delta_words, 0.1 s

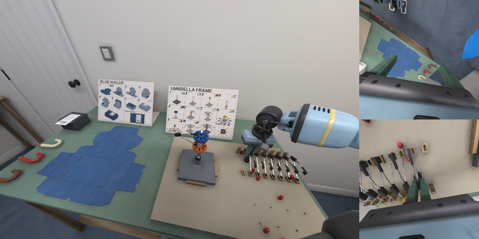R 332 461 365, 0 100 0, -99 0 17, 8. L -513 63 76, 0 100 0, -98 0 -21, 110. Base. Head -12 36. Camera 1355, 0 59 81, 100 0 0

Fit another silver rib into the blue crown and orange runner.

R up 11 close 8
